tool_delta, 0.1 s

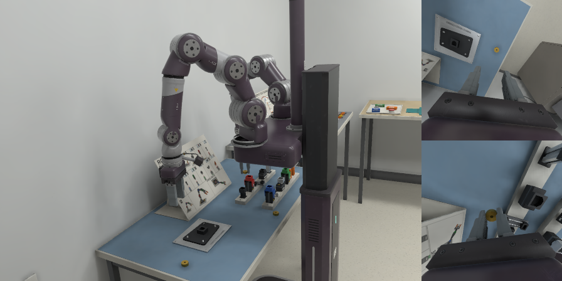R 126 691 1705, 1 100 1, 100 -1 -4, 23. L -155 512 1065, 0 100 1, -31 1 -95, 48. Base. Camera 762, -2 29 96, 100 8 0

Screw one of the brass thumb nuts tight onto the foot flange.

R449477497500499474483 L500500500 B500500500
